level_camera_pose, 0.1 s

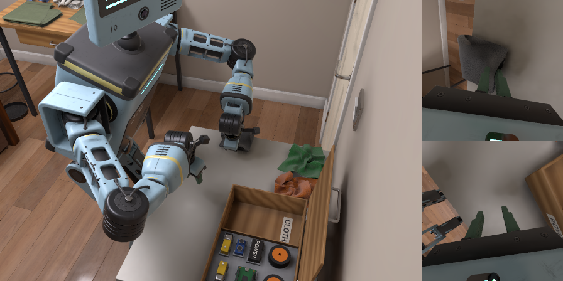R -76 980 861, 15 96 21, 81 0 -59, 40. L 79 1067 1108, 13 89 44, -25 46 -85, 14. Base. Camera 1096, -1 69 73, 100 2 0
R481745465515596521581500441040 L520767527513589544475546415014 B500500500

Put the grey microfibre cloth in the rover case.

R481745465515597521581500441040 L519765524513590542475544414017
